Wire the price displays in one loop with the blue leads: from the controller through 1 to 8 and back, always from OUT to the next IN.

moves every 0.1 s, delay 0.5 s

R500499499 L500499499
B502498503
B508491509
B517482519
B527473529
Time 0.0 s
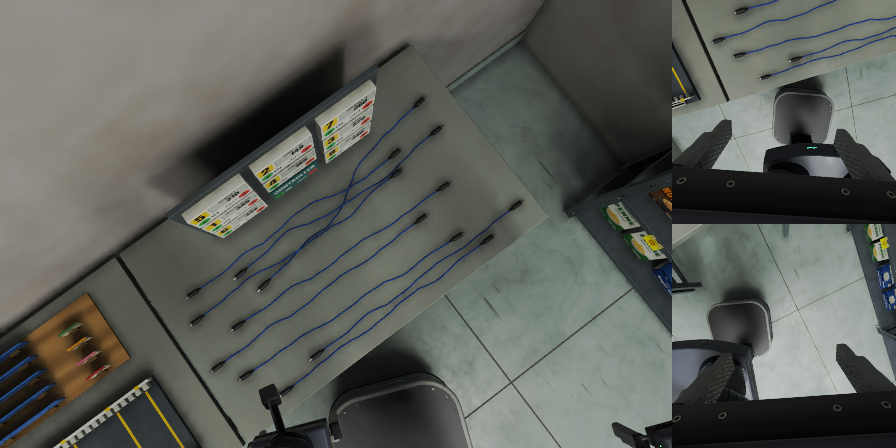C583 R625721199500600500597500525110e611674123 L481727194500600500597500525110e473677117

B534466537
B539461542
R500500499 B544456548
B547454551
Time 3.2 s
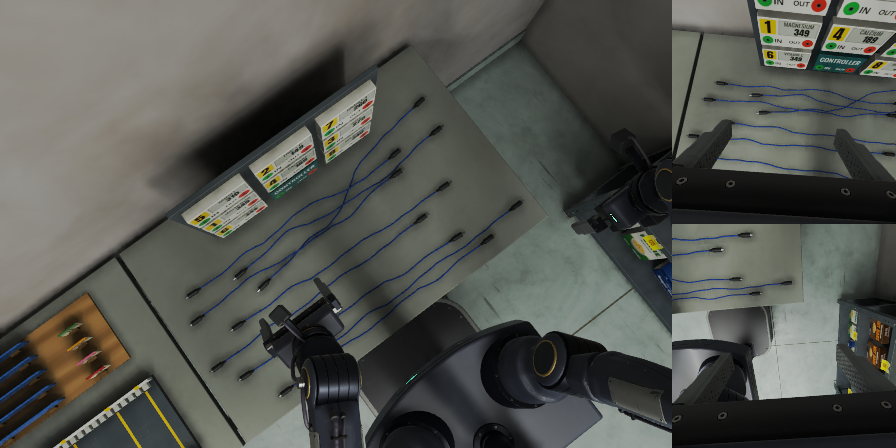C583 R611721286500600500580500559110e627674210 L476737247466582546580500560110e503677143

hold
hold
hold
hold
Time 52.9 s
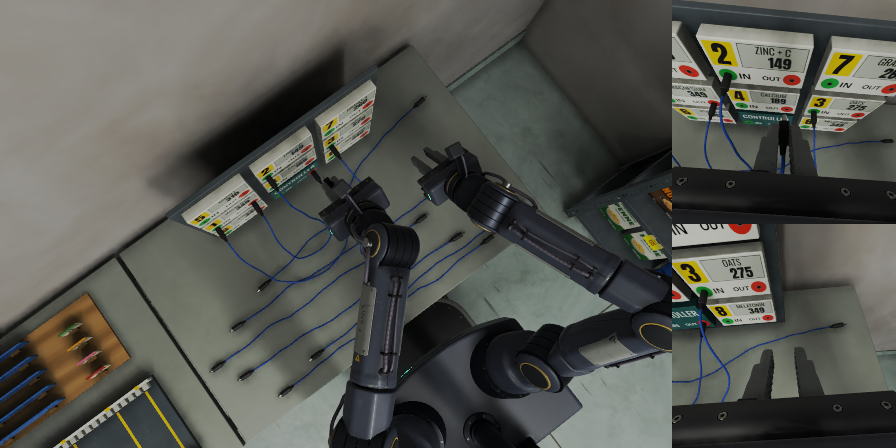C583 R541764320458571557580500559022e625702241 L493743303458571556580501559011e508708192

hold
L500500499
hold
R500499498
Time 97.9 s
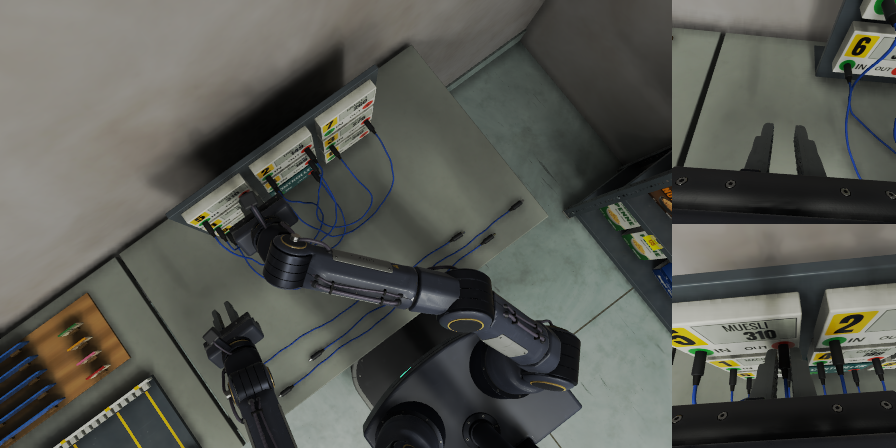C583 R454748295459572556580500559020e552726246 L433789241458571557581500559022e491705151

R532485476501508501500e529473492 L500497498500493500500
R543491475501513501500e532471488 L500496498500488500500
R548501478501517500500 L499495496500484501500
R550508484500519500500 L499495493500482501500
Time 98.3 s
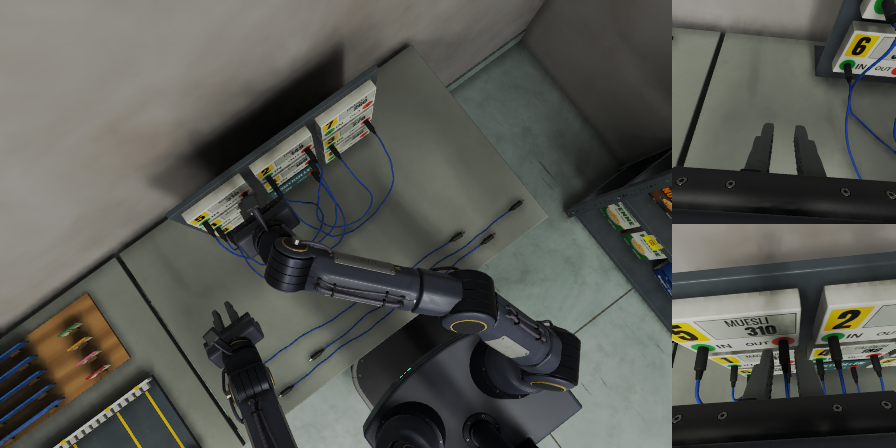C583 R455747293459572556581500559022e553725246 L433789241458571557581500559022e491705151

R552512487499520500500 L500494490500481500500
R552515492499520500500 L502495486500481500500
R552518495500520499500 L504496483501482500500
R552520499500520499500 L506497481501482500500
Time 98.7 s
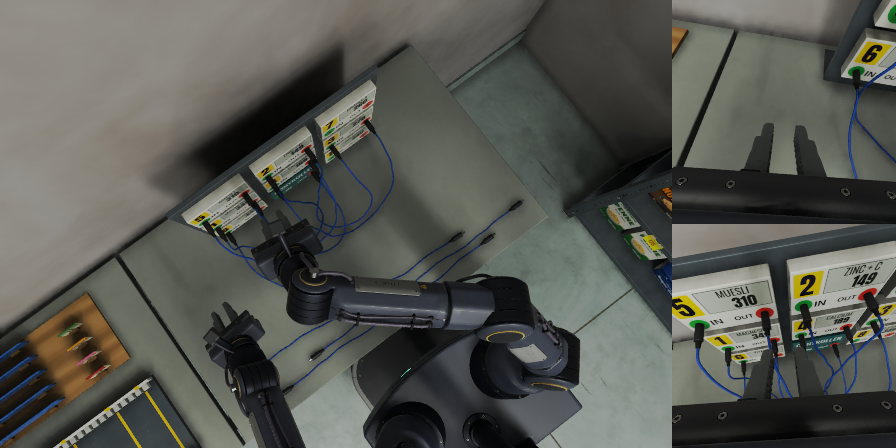C583 R469743284466570562588500548022e564714243 L432788240452571551573500569022e494703153

R551521500500520500500 L507497479500482500500
R551522501499520500500 L507497479500482501500
R551522502499520500500 L507498478500482500500
R552522502500520500500 L507498477500482500500
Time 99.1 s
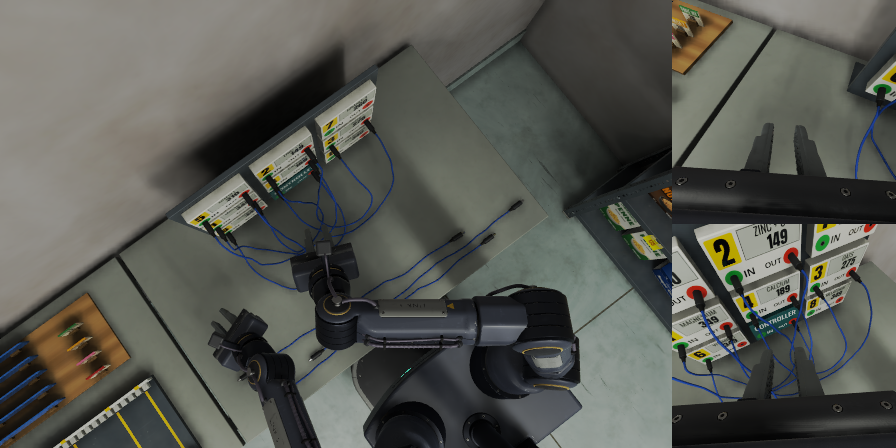C583 R490748279485570569598501521022e576707239 L432787235440571537552500585022e498702156

R552522502500520499500 L508498477500482500500
R551522502499519499500 L508498478500482500500
R551523502499519500500 L508498478500482500500
R552523502500520500500 L508498477499482500500
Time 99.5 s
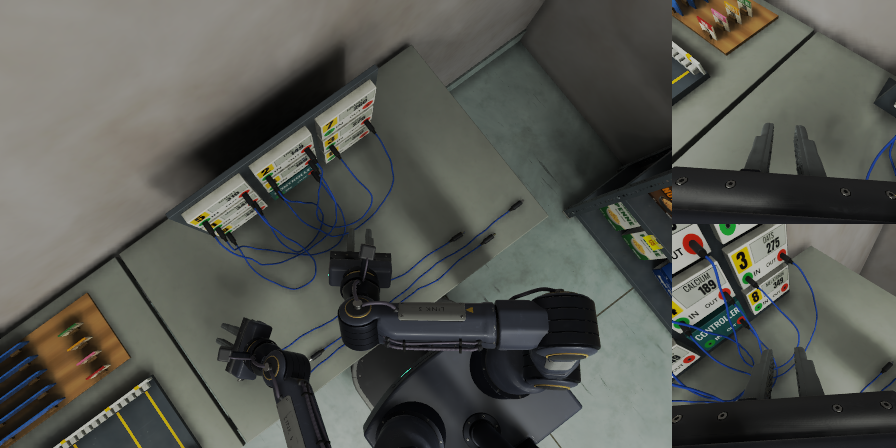C583 R511758279505571571600501492022e584703237 L434786227432570520528500596022e500701154

R551522502500520500500 L508498477499481500500
R551523502500520500500 L507499478500481500500
R549525502500520500500 L507501478500482500500
R545530501500520500500 L506508479500482500500
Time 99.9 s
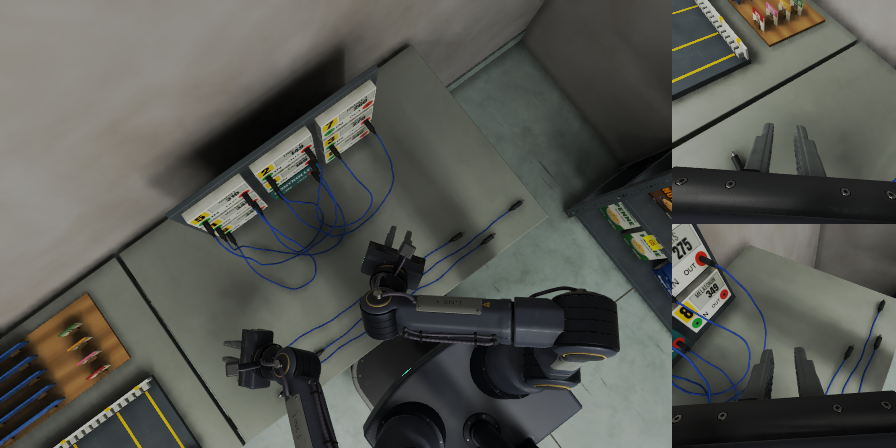C583 R532767281525571566594500465022e591701237 L437785217429571502503499600022e501701154

R540536501499519500500e497504512 L505517482500482500500
R529541501499517500500 L504528487500484500500
R518542500500514500500 L503534492500487500500
R508534499500510500500 L502531496500491500500
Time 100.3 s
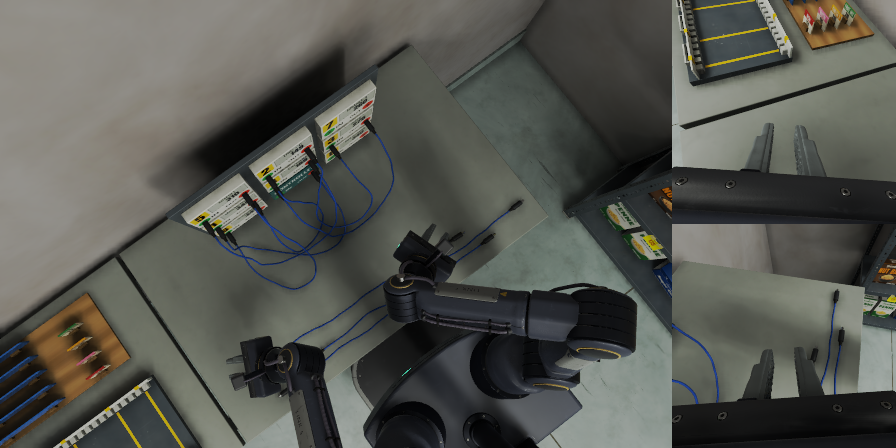C583 R553777282542570557580501440022e597700238 L440785208431571483476500597022e501701155

R503522499500505500500 L501521498500495500500
R501511499500502500500 L501511499
hold
hold
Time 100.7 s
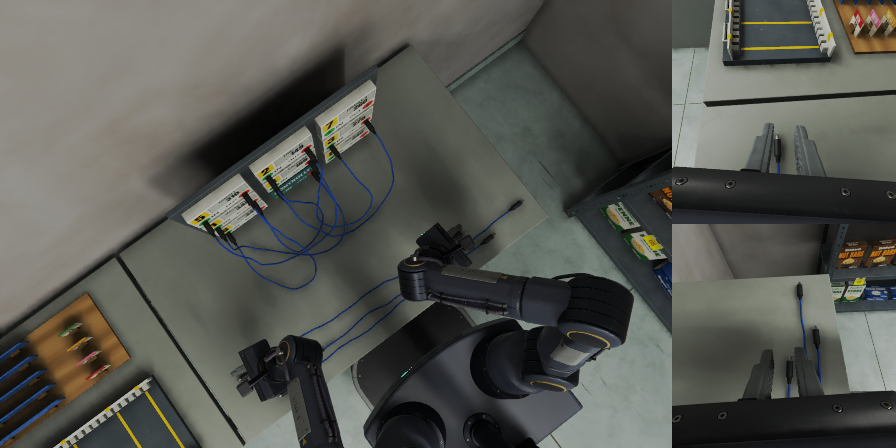C583 R568793283556571543561500421022e596702242 L442794201437571467453500588022e500701163

hold
L501499499
hold
R500500500
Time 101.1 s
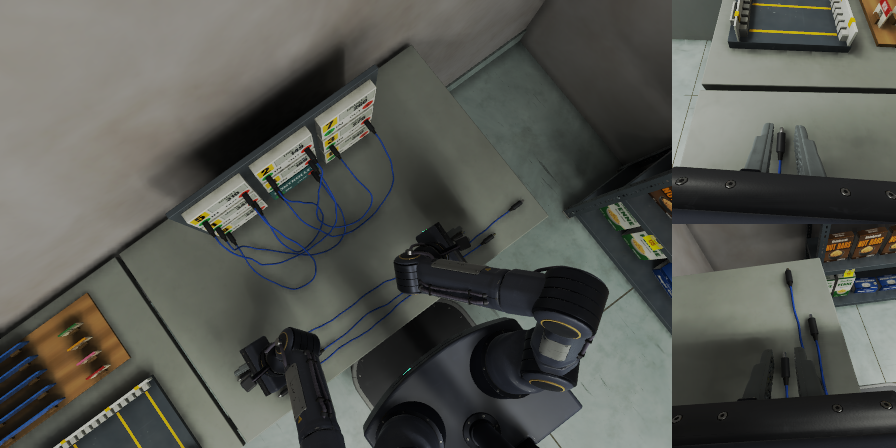C583 R569802282559570539555500417022e588705246 L442802201440570463447500585022e498704172

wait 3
R501507499500501501500 L501507500
R500515499 L500515500500501500500
R500520500 L500520500
R501520499 L501520499500501500500
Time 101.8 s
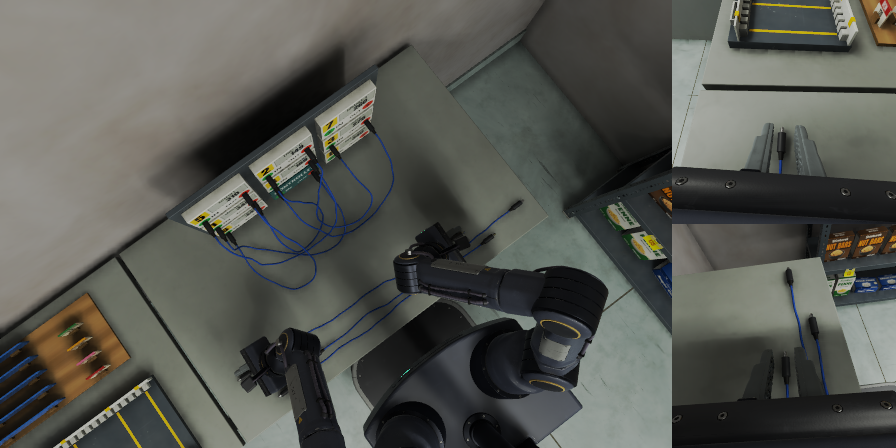C583 R569802283559570539555500417022e588705246 L442802201440571463447500585022e498704172

R501517499 L501518499
R500513499 L501513499
R501507499 L501507499
R501503499
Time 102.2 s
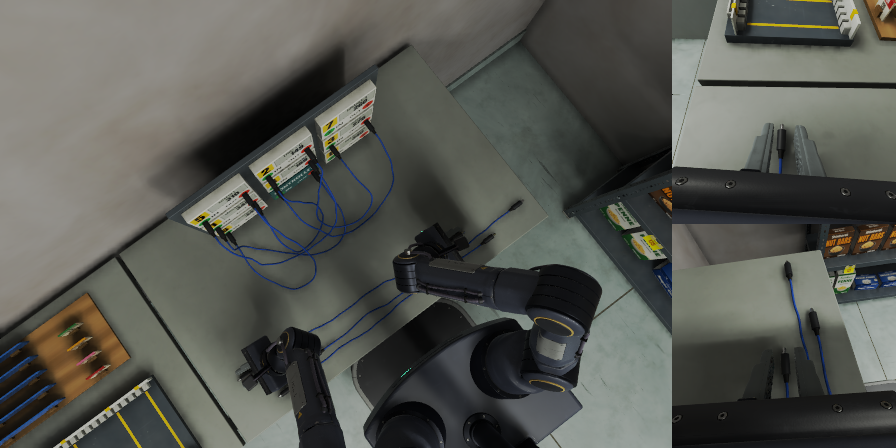C583 R568806283559571539555500416022e586706247 L442806201439570463448500586022e497704175

hold
R500499500500501500478 L501499500500500499478
hold
R501500499500500500500
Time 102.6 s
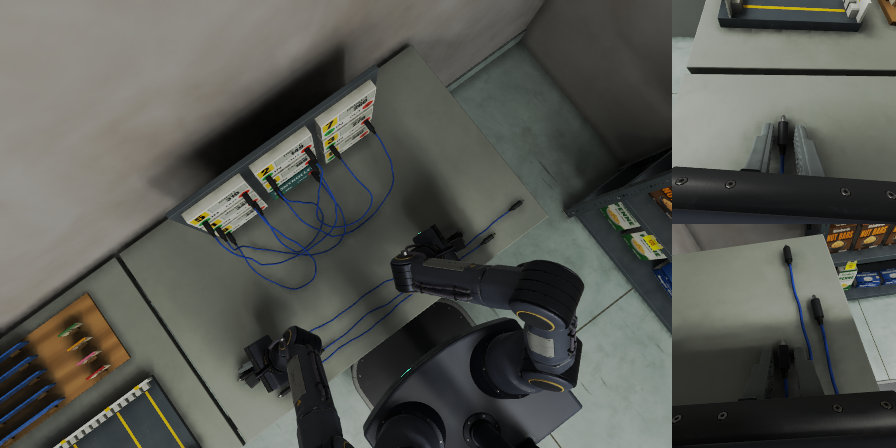C583 R568813282559571539555500416022e580708248 L442813201439570463449500586022e495707181

R501500499
hold
hold
hold
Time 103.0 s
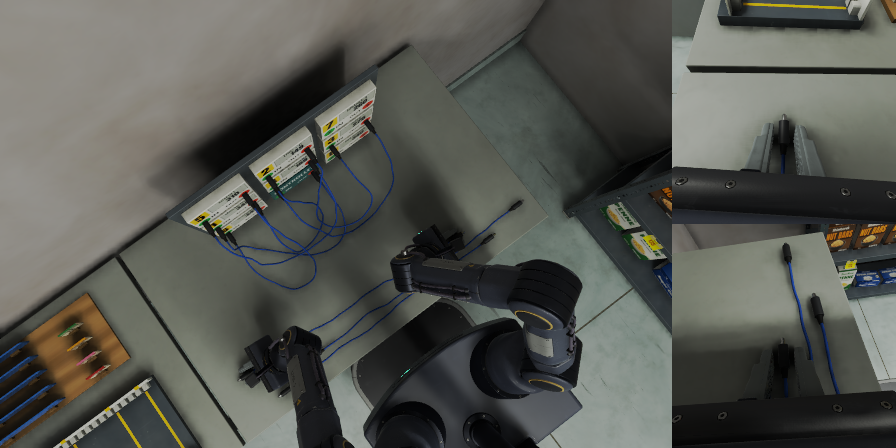C583 R568813283559571538554500416022e580709249 L442813201440571463449501586022e495707181

hold
R500492499500498500500 L501492500501502501500
R499482499500495500500 L502483501500505501500
R497468499500491500500 L505473504500509501500
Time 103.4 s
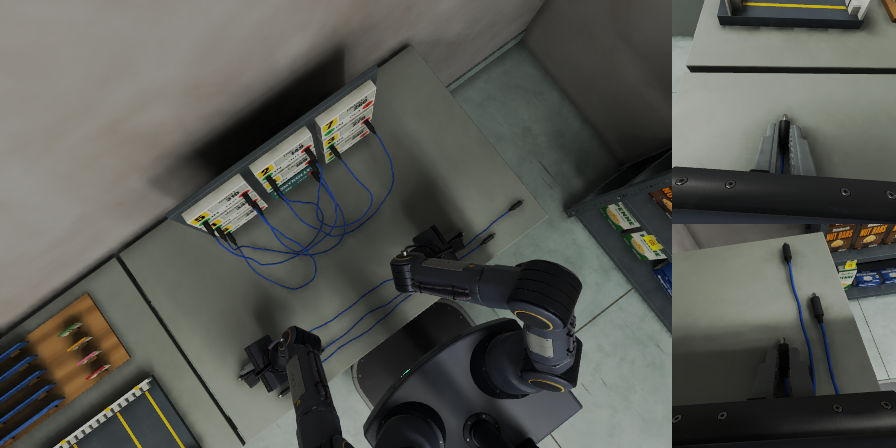C583 R568813282559571539554500416011e580709249 L442813201440571463449501586011e495707181

R495458500500487500500 L507469508499511500500
R490450503500485500500 L508471514498513500500
R486448505500484500500 L508478518496514500500
R481447507500484500500 L508484523496515500500
R481449507501484499500 L508488523496515500500
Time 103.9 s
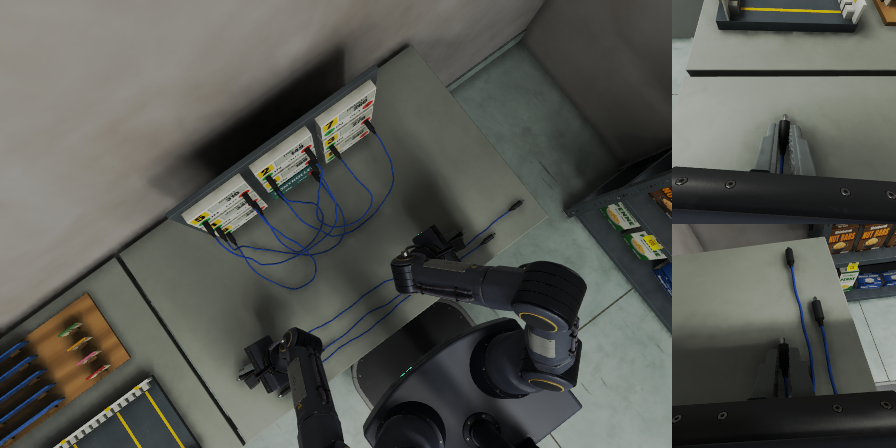C583 R568810282558571540557500418011e582707247 L442810201438571466452500587011e496706178

R481448508501484499500 L509489524496515500500
R481449508500484500500 L509489524495515500500
R479449508500483500500 L509489526495515500500
R478450509501482500500 L509490528495516500500
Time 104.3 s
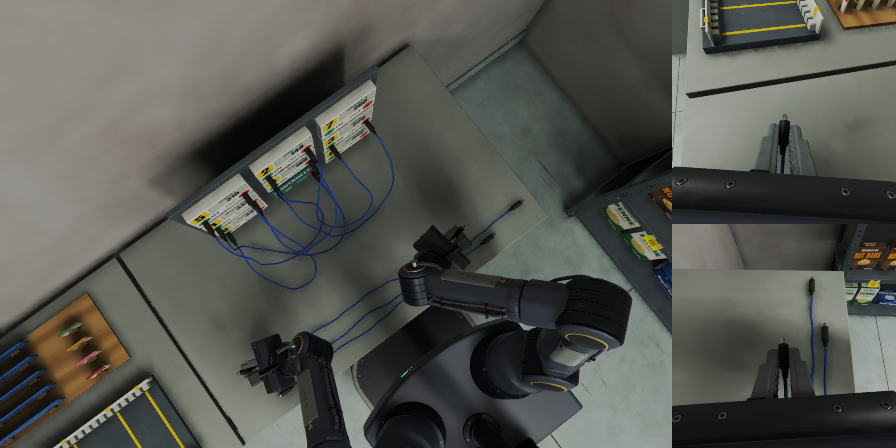C583 R564790283548571551573500432011e597701241 L445799207433570476469503595011e500702168

R476454510501481500500 L510491529495517500500
R475461510501481500500 L510492530495517501500
R473467510500480500500 L510494532495517501500
R473472511500480500500 L510495533495517501500
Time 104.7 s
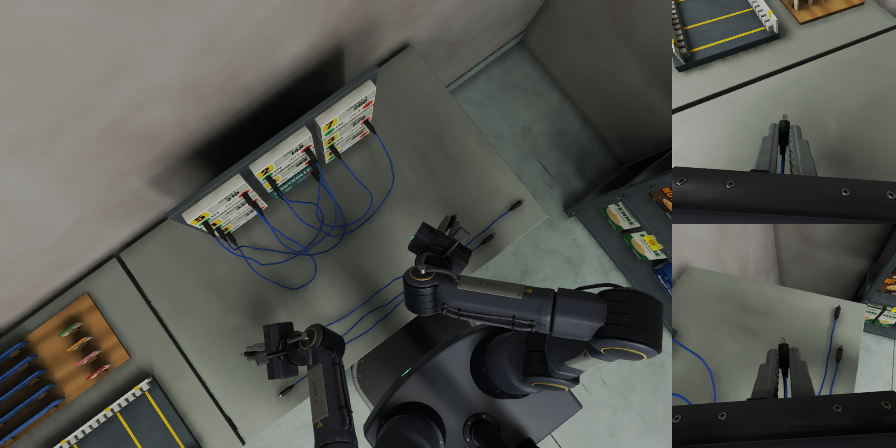C583 R555769287535571561587500450011e607699238 L448794217429569486490509599011e501701168

R473478512500480500500 L511496534495518502500
R473485512501481501500 L511498534495518502500
R471491512501481501500 L510499535496517502500
R470495512500480500500 L510500536496517503500
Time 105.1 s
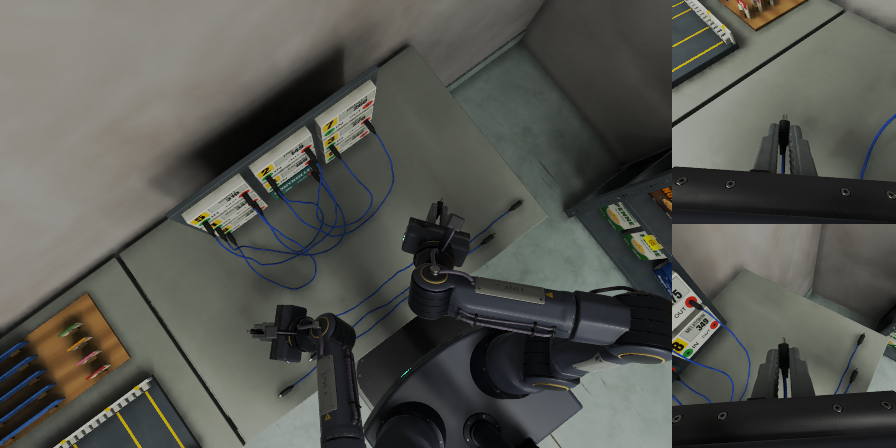C583 R545750291518571568597500475011e611699237 L452790230427568499514517598011e502701170

R470499513500480500500 L511501536495518503500
R470501513500481501500 L511501536495518503500
R469503515500481501500 L509502539496518503500
R468504518500481500500 L507504541496517503500
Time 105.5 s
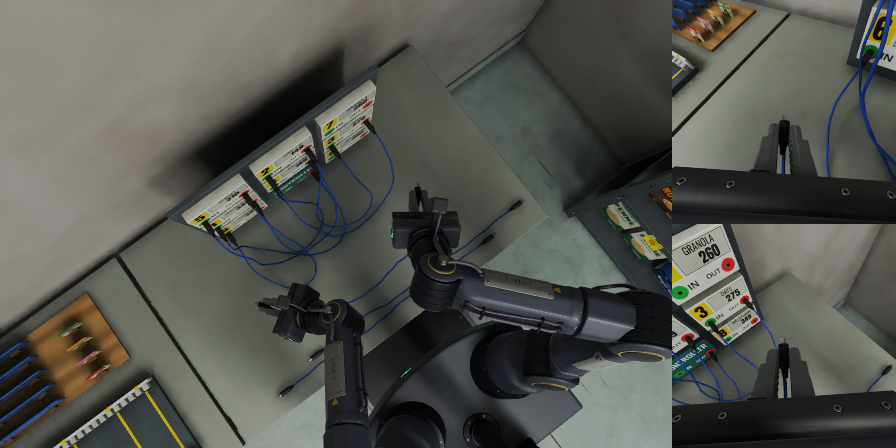C583 R533740296498571570600500504011e611699237 L456789244427567512537525589011e503702175

R469506521501483500500 L503506542496514502500
R472507523501487501500 L499507540497511502500
R476509524500491501500 L495508537499509502500
R479509524500494500500 L494509534499507502500
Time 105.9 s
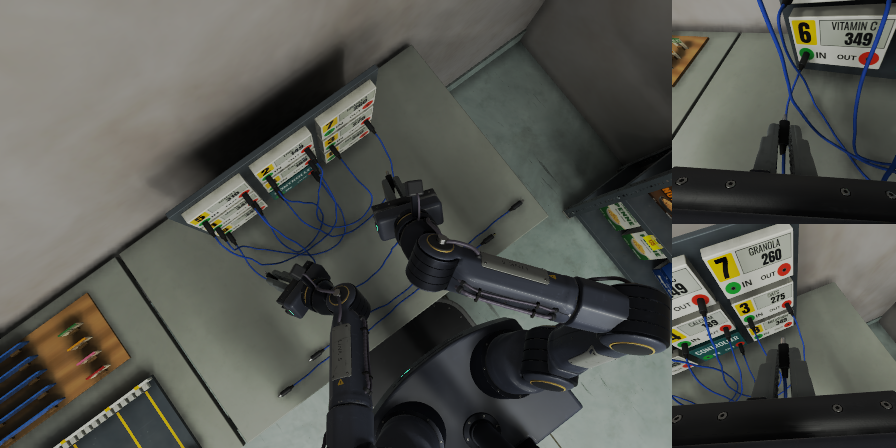C583 R520740302478571567595500532011e608700240 L461790260429565526557533575011e503704182

R484507520500496500500 L494508526
R489505514500497500500 L495506519500502500500
R495502507 L498502509
R499500501 L500500502
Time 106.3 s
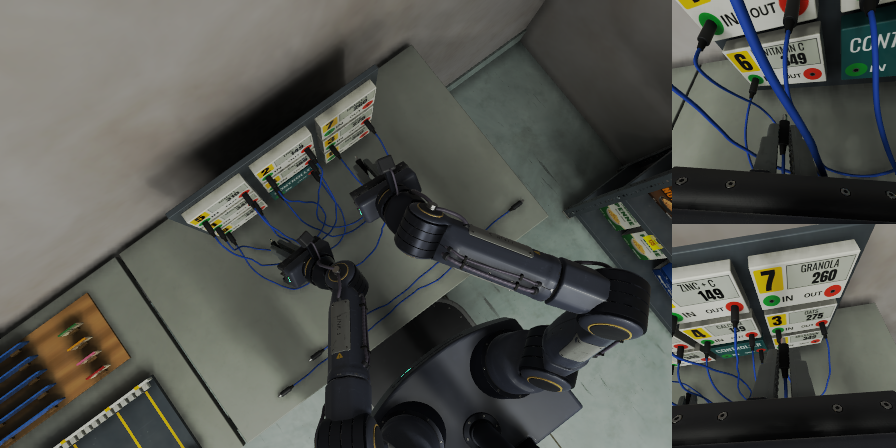C583 R507742311462571560585500553011e602702246 L462792277433565536570539560011e502709192

hold
hold
hold
hold
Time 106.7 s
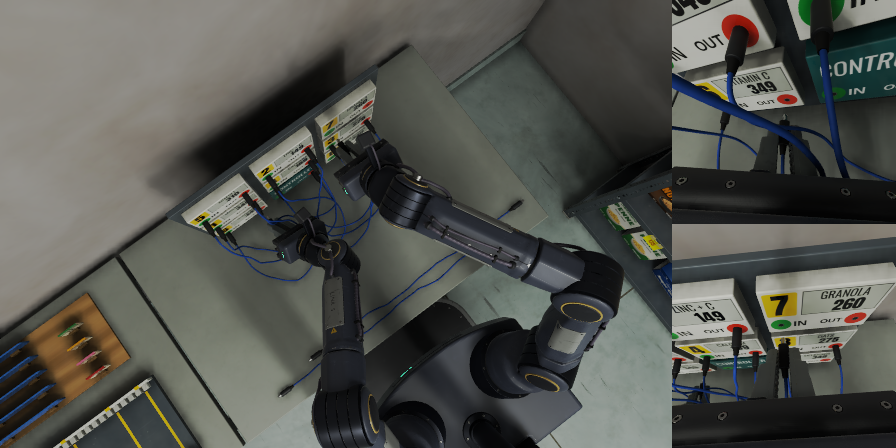C583 R500746320458571557581500559011e595706252 L459796289435564540573541554011e501715200

hold
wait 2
R497503502 L495502501
R494507505 L491505504
R494506507 L490505506
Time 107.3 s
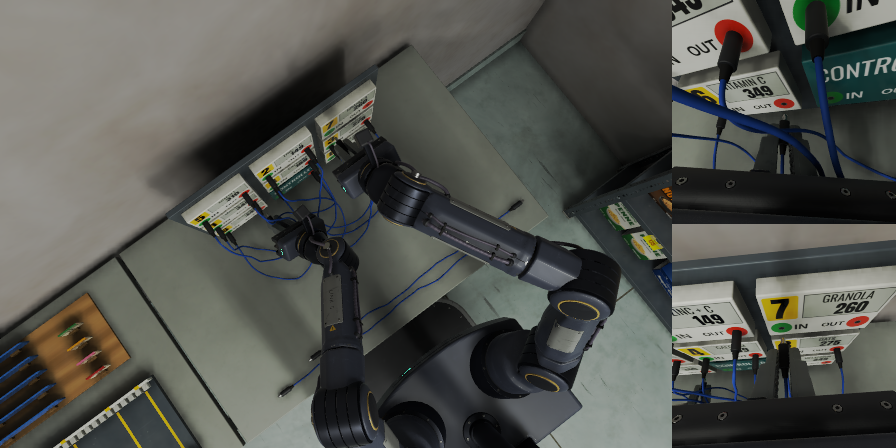C583 R499746320458571557580500559011e594706252 L459796290435564540574541554011e501715201

R495502506 L494502506
R496499506 L496499506
R495499507 L495499507
R494499508 L493500508
R492500510501500501500 L492499511
R493500509 L493499509
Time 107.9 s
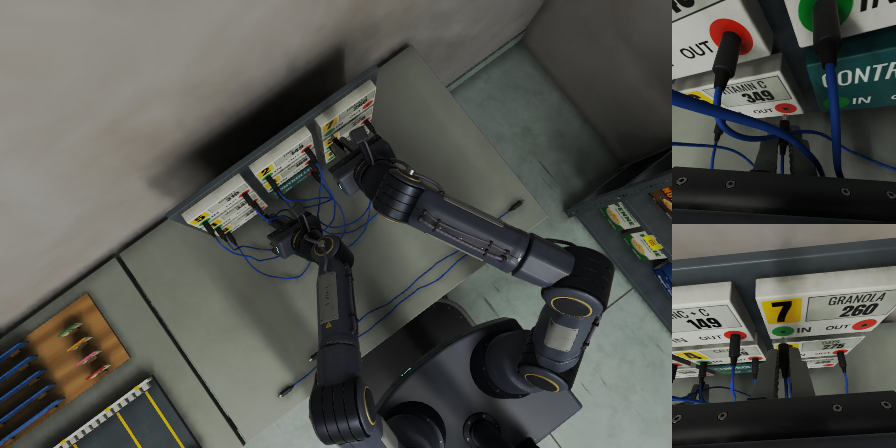C583 R497748322458571557581500559011e592707254 L456798292435564540574541554011e500717203

R495500507 L494499507
hold
hold
R499499501501500501500 L499499501
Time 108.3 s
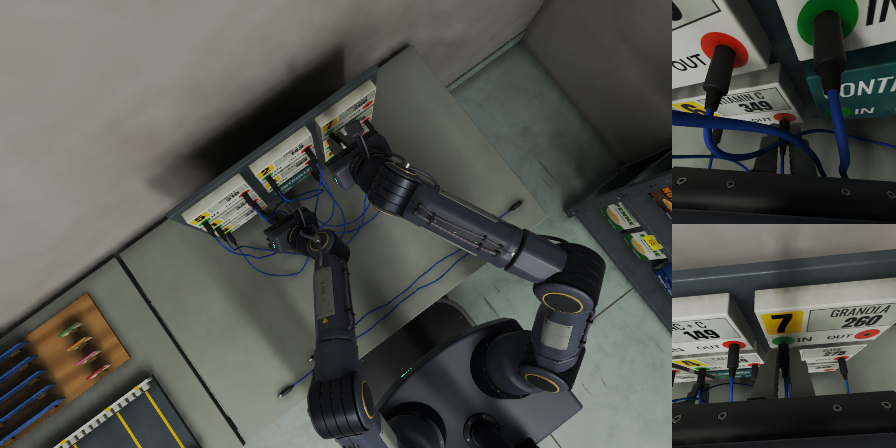C583 R496748325459572556581500559011e589709255 L454798294435565540574541554011e499719205

R501499497 L501499498500500501500
R502499496 L502499497
R502499497500500500500 L501499497500500500500
hold
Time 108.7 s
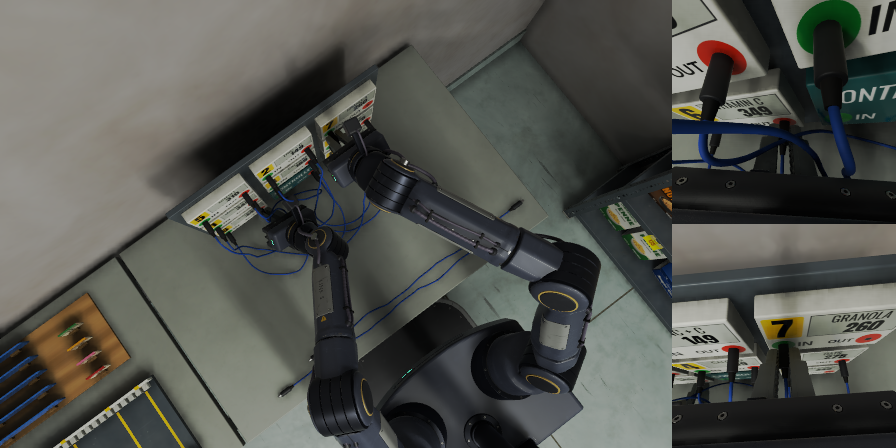C583 R495748325459572556581500559011e588710256 L454798295435565539574541554011e498720206

R501499497 L501499498
hold
hold
R502499497500500500511 L501499498500500500511
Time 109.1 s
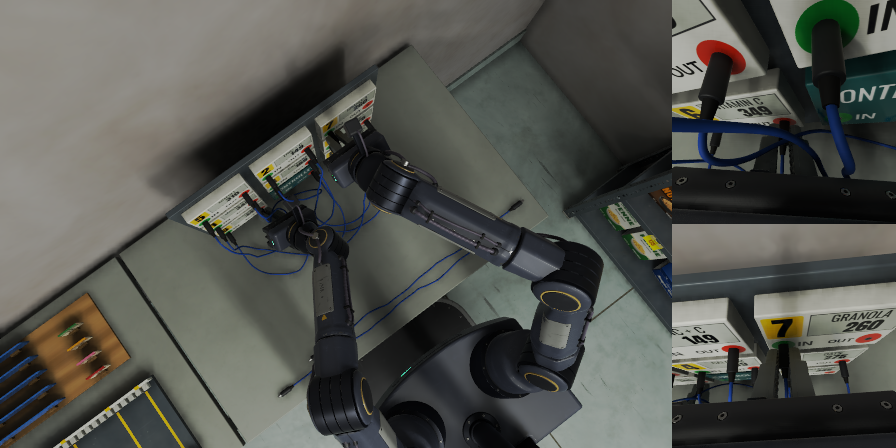C583 R495748325458571556581500559011e589709256 L454798295435565539573541554011e499719205

hold
hold
hold
hold
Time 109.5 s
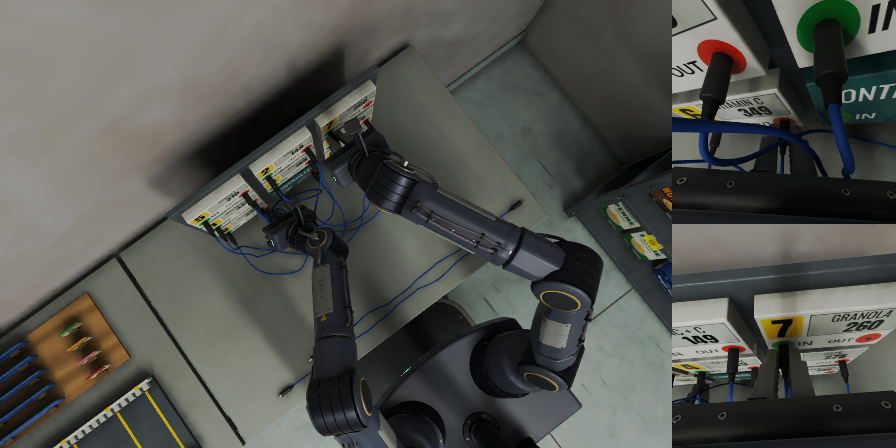C583 R495748325458571556581500559011e589709255 L454798295435565540574541554011e499719205

R500500499
hold
hold
hold
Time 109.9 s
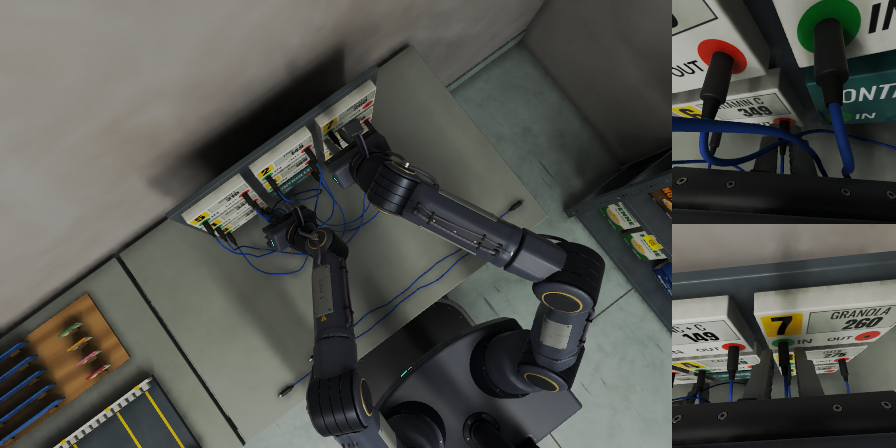C583 R496748325458571556581500559022e590709255 L454798295435565540574541554011e499719205

hold
R502496496 L503497497
R506492492 L508492493
R514487484501502500500 L515486486501498500500
